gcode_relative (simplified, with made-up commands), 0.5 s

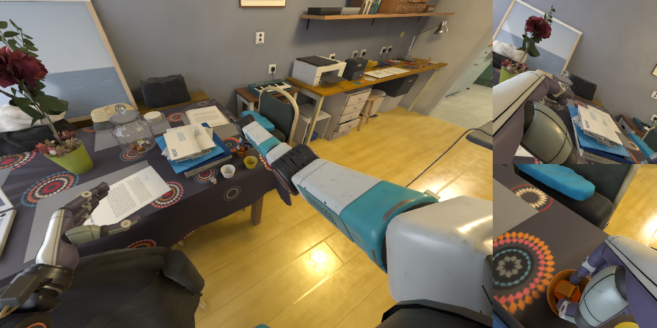R 752 -264 41, 26 35 -90, 42 -88 -23, 7, tips 16 27 122, 16 66 123, 7 33 72, -7 29 66, -18 31 59. L 418 159 252, 57 -76 -30, -82 -50 -28, 93, tips 15 10 122, 21 -103 119, 4 -105 123, -13 -106 119, -28 -101 98. Camera 121 -31 569, 67 -27 -69, -38 -93 0

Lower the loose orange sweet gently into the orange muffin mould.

T1 G91 G1 X-0.4 Y0.6 Z3.9 A0.0 B0.0 C0.0 S10.2
T1 M100 (thumb) -0.1 -3.4 -0.8
T1 M100 (index) 1.0 3.2 -0.8
